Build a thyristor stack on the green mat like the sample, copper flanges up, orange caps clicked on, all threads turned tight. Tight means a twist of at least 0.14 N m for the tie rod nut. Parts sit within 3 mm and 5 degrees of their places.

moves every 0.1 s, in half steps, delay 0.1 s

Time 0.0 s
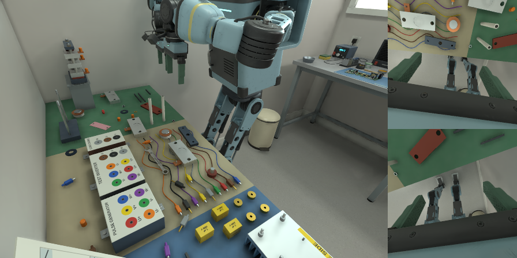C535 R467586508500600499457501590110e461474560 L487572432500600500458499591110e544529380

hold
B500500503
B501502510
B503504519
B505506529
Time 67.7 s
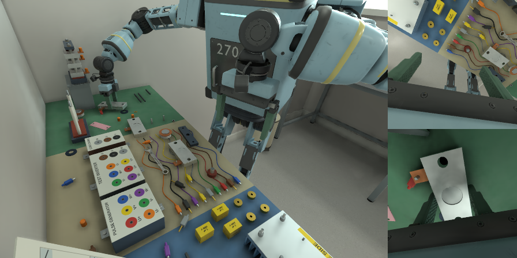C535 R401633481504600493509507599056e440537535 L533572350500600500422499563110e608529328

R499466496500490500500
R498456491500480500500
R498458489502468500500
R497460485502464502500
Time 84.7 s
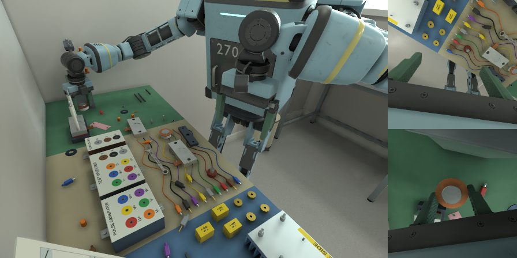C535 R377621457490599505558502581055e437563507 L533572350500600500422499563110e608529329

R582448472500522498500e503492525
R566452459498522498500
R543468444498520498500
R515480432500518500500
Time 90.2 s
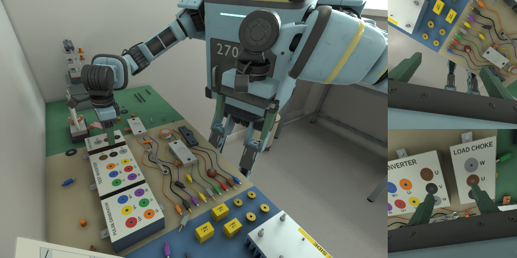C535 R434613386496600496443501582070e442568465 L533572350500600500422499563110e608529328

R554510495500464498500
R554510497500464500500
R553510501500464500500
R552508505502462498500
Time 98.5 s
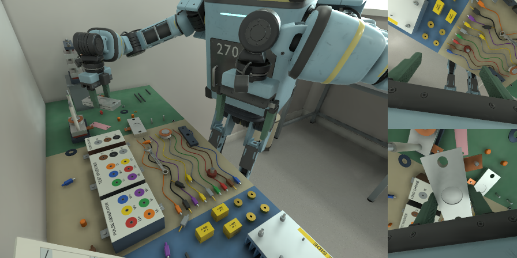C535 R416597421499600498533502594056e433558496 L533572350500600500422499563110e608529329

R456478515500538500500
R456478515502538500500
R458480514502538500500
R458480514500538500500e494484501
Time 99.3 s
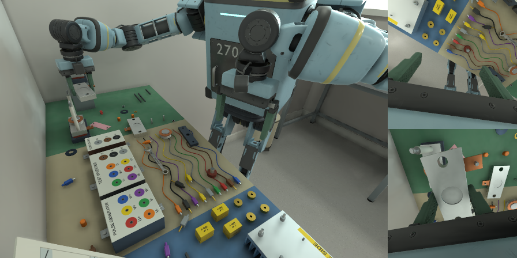C535 R397589427499600499579501561056e430551496 L533572350500600500422499563110e608529328

R480490506500518500500
hold
R498496502
hold
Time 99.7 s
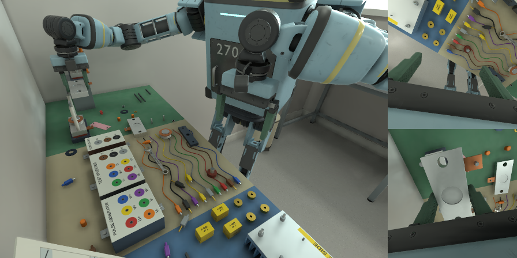C535 R393587429499600499586501552056e430550495 L533572350500600500422499563110e608529328

hold
R490500492
R477502485
R468502479
R466502478500502500500
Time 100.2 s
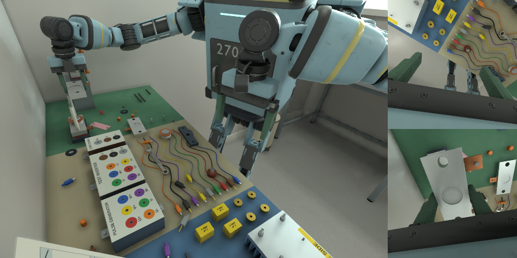C535 R391588427500600499585501552056e429550492 L533572350500600500422499563110e608529328

R473502482
R482502490
R491508496
R498516500
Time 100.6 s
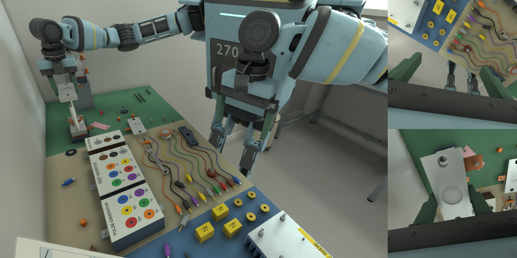C535 R385589424500600499586501551056e429549485 L533572350500600500422499563110e608529328

R502526500
R502528500
R502520500
R500508500
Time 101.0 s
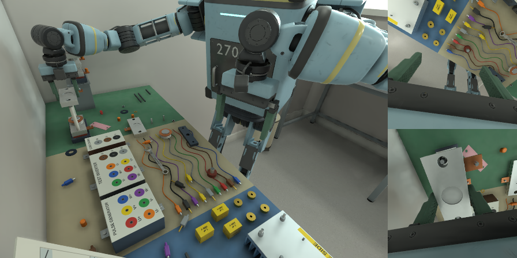C535 R384594423500600499586501551056e430551485 L533572350500600500422499563110e608529328

R498502500
R498502498
R497502497
R497502497
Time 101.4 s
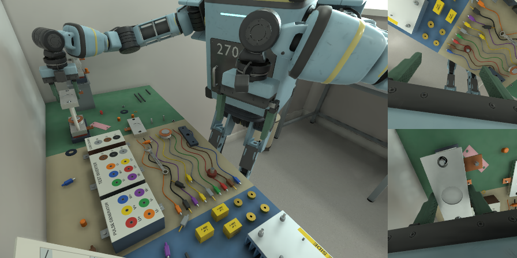C535 R384596423499600499586501551056e430551485 L534572350499600500422499563110e608529328

R498502500
R500498500
R502498502
hold
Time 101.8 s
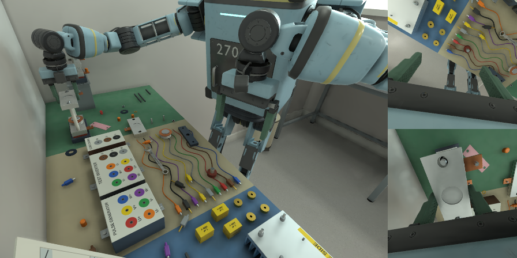C535 R384596423500600499586501551056e430552485 L533572350500600500422499563110e608529328

R502498500
hold
hold
R500502500
R500508500
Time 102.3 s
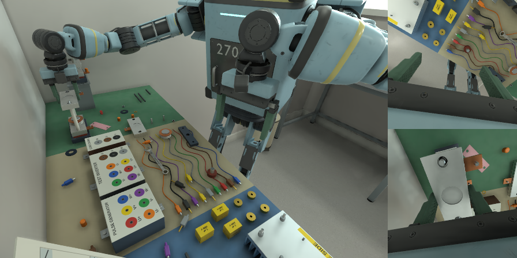C535 R384597423500600499586501551056e430552485 L533572350500600500422499563110e608529328

R502520500
R500526500
R500516500
hold
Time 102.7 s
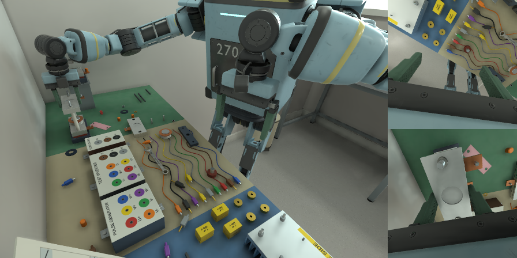C535 R384602423500600499586501551056e431554485 L533572350500600500422499563110e608529328

hold
R500498500
R500500500
R502510500
R502522500
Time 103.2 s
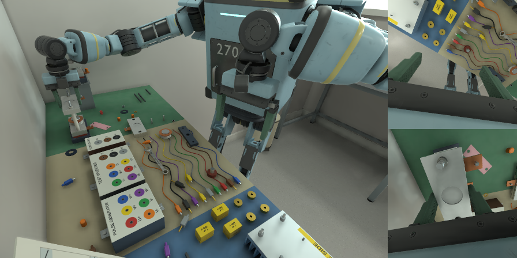C535 R384602423500600499586501551056e431554485 L533572350500600500422499563110e608529328

R500532500
R500540500
R500542500
R500538500
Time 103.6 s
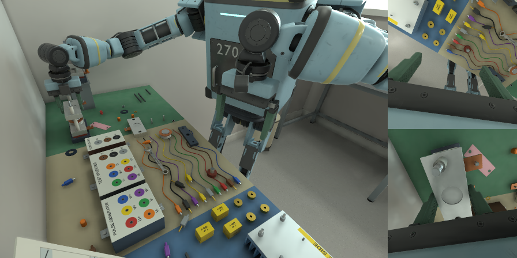C535 R384609423500600499586501551056e432557484 L533572350500600500422499563110e608529328

R500528500
R502516500e500500500
R500506500
hold
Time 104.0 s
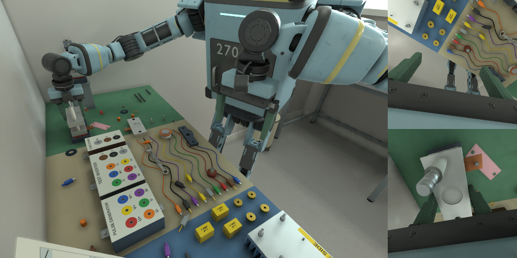C535 R384616423500600499586501551056e433558484 L533572350500600500422499563110e608529328

hold
hold
R500504500500500500510
hold
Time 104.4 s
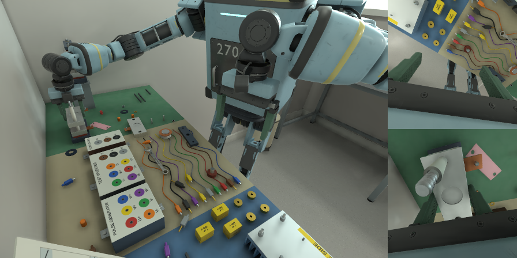C535 R384616423499600499586501551056e433558484 L533572350500600500422499563110e608529329

hold
R500498500
hold
hold
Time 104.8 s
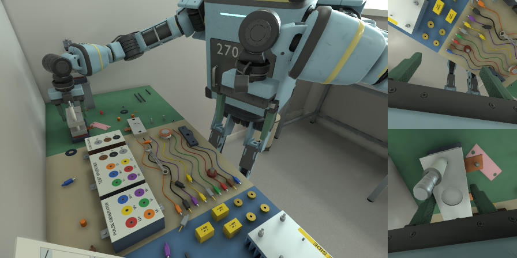C535 R384616423499600499586501551066e433558484 L533572350500600500422499563110e608529328

hold
R500476500
R504452501500496500504
R514438503500488500500
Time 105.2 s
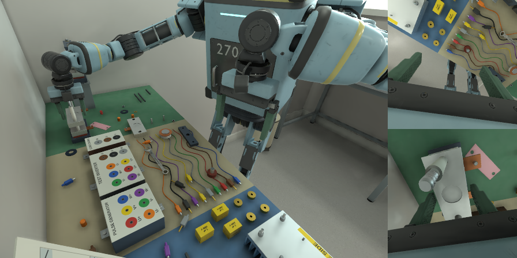C535 R384613423499600499586501551066e433558484 L533572350500600500422499563110e608529328

R529440508500482500500
R554456516500478500500
R575478522500474498500
R589500525500472498500
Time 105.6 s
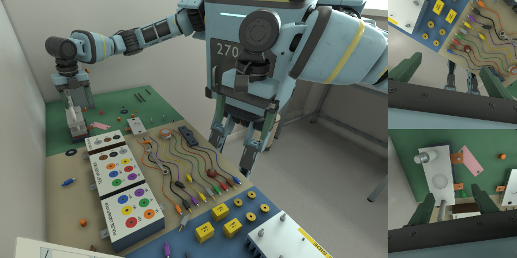C535 R393602426499600499577502563070e431555491 L533572350500600500422499563110e608529329

R597516527500470498500e507502563
R601526526500470498500e508500559
R601526524500468498500
R600528519500468498500
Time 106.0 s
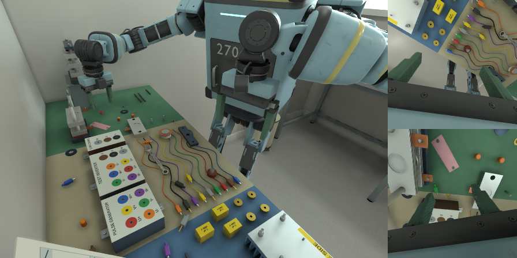C535 R414605431499600499561501579070e433556505 L533572350500600500422499563110e608529328

R602528512500468500500
R602528503500470500500
R603528495500470498500
R601526487500470498500
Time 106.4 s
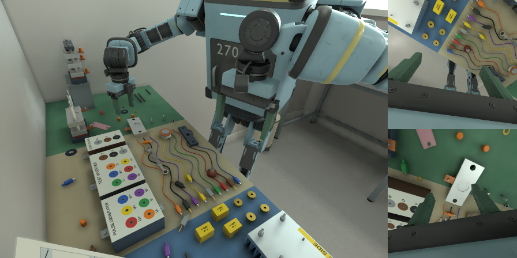C535 R437611433499600499540501592070e435558511 L533572350500600500422499563110e608529328

R600526481500470498500
R601526477500468498500
R598526474500470500500
R595526475500470500500e519540449
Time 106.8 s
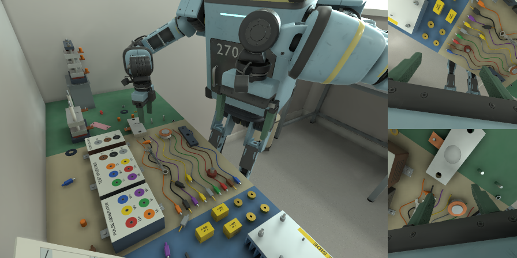C535 R459617428500600499518501598070e438567504 L533572350500600500422499563110e608529328

R591524476500472500500e521536449
R569518482500478500500
R546512487500486500500
R524506495500492498500
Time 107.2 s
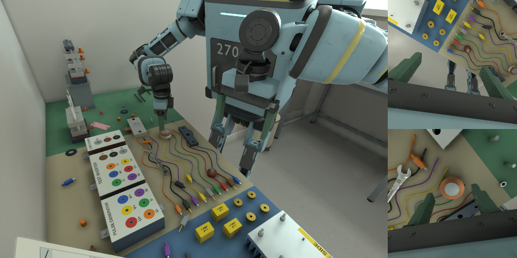C535 R476622424500600499499501600070e443575494 L533572350500600500422499563110e608529329

hold
hold
hold
R500518500
R500534500500502500500
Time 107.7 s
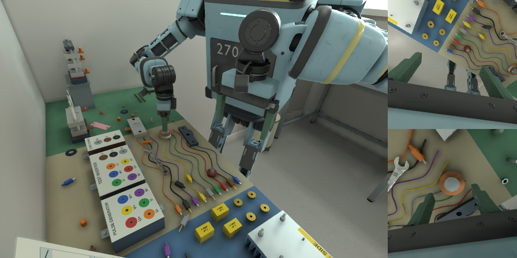C535 R478622423500600499497501600070e444576492 L533572350500600500422499563110e608529329

R500544500
R498546500
R500536500
R500520500
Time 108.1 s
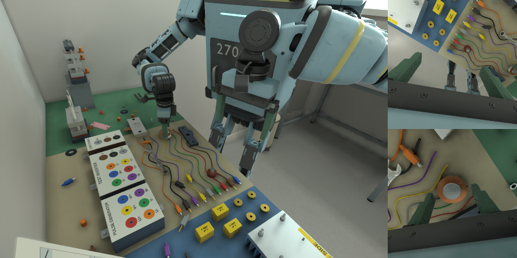C535 R478631423500600500498500600070e446579494 L533572350500600500422499563110e608529329

R500508500
R500502500
hold
R500500500500500500460
R500500500500500500460
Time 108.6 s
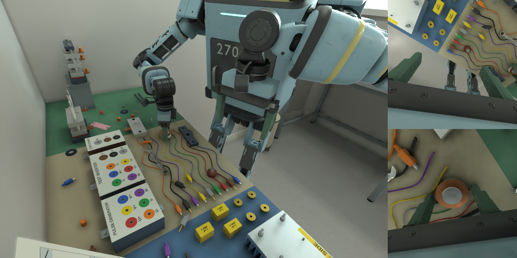C535 R478634423500600499498501600070e446579494 L533572350499600500422499563110e608529329

R500500500500500500460
R500500500500500500460
R500500500500500500490
R500500500500500500490
R500500500500500500490
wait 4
R493484503500504500500
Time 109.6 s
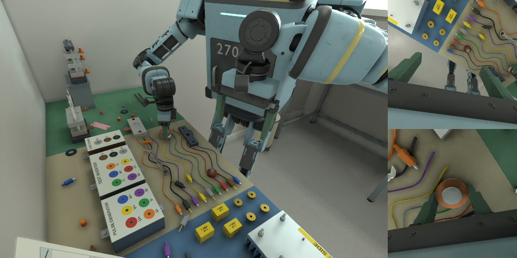C535 R478634423500600500498500600055e446579494 L533572350500600500422499563110e608529329

R484466509500508500500
R461452520500516500500
R438446534500524500500
R423450543500526500500e467442560
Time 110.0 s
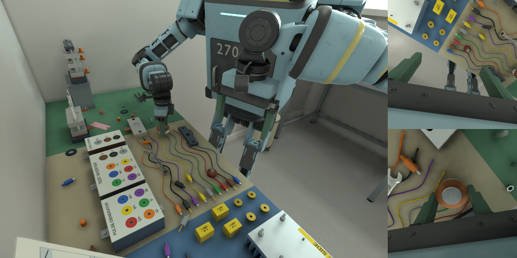C535 R473627426500600499505501600055e444576497 L533572350499600500422499563110e608529329

R417454546500528500500e470436563
R417456546500530500500e476436562
R417456546500530500500
R415458543500528500500
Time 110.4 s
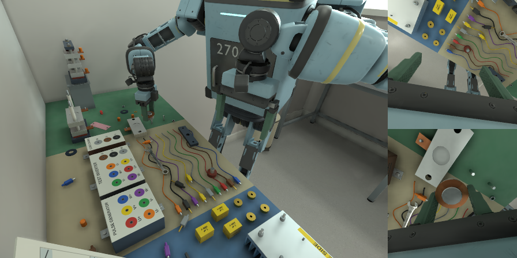C535 R456617435500600499526501597055e438563511 L533572350499600500422499563110e608529329

R412460538500528500500
R408466527500528500500
R401468512502528500500
R402476491502528502500
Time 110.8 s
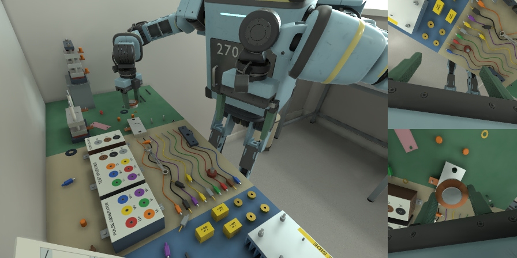C535 R436609444501600499546501589055e436550521 L533572350499600500422499563110e608529329

R402486473500528502500
R405494457500528500500
R409498448500530500500
R412502444500530502500
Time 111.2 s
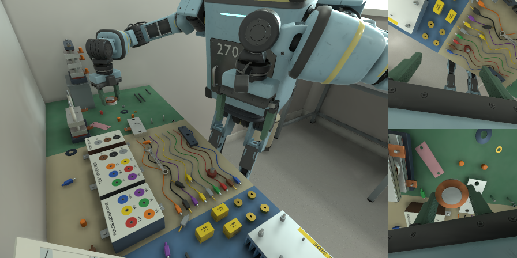C535 R415605439501600499564500577055e434553514 L533572350500600500422499563110e608529328

R412504442500528502500
R416502443500526502500e491504408
R422502444502526502500e493494409
R439500458502520502500
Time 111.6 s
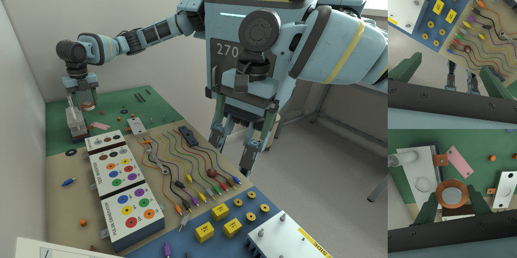C535 R396606427501600499579500561055e432556496 L533572350500600500422500563110e608529329

R459502471500514502500
R479498485
hold
hold
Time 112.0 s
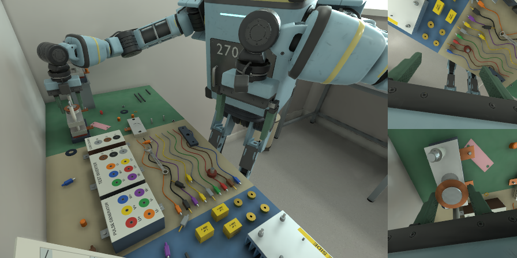C535 R386606421501600498586500552055e432555484 L533572350500600500422499563110e608529328

hold
R497504503
R492510510
R491512512
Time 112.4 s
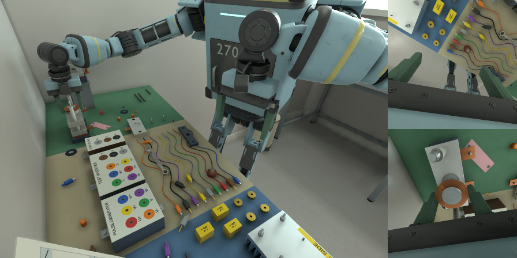C535 R386607421500600498585501552055e432555484 L533572350500600500422499563110e608529328

R494508509
R499504504
R500502502
R500506500
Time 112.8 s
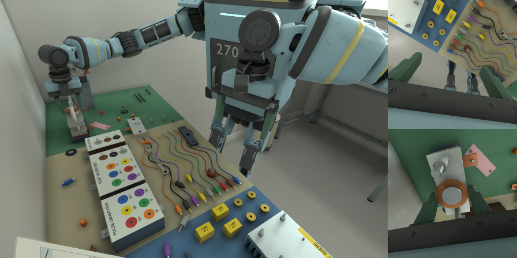C535 R384609423500600499586500552055e432556485 L533572350500600500422499563110e608529328

R500512500
hold
hold
hold
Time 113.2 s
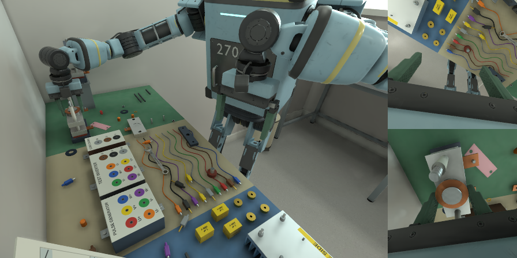C535 R384611423500600498585501552055e432556484 L533572350499600500422499563110e608529328

R500502500500500500511
hold
hold
R500500500
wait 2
R500476500
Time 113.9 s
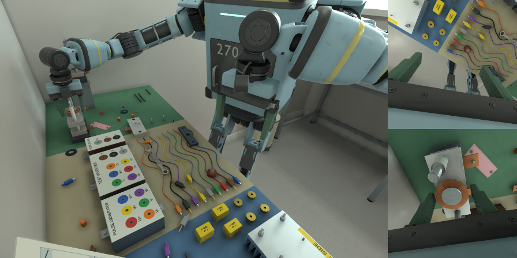C535 R384611423500600499585500552066e432556484 L533572350500600500422499563110e608529328

R500452500
R500438500500492500500
R502438500500482500497
R500446500500472500500
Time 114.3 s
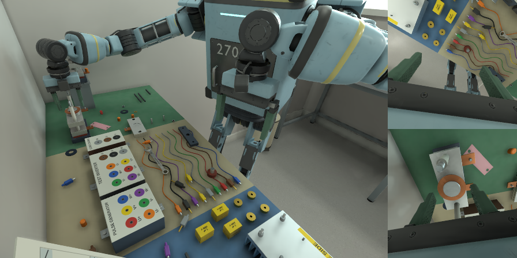C535 R384602423500600498584501554066e431554485 L533572350499600500422499563110e608529328

R500456500502466500500
R500462500502464500500
R502464500500464498500
R504464501500464498500
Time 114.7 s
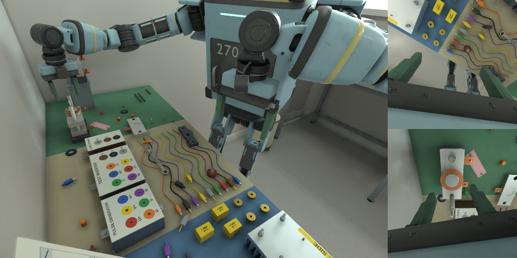C535 R384592423500600499569501572063e429549485 L533572350500600500422499563110e608529328

R508464502500462500500
R514466503500462500500
R520472504500464500500e496484518
R525482505500464500500
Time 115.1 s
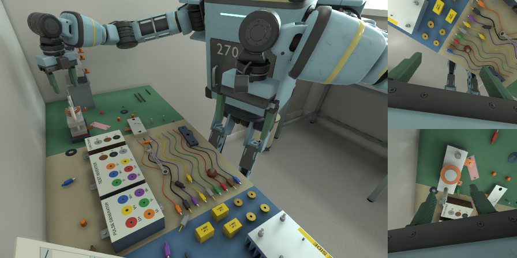C535 R386584424500600499546500589063e428546486 L533572350500600500422499563110e608529328

R531492509500464500500
R533506509500464500500
R533512507500464500500
R531518507500464498500
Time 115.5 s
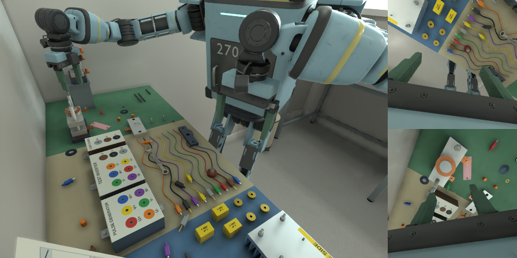C535 R393582425500600499519501598063e428545492 L533572350500600500422499563110e608529329

R529520506500464498500
R529522508500464500500
R527522508500464500500
R527524508500464500500
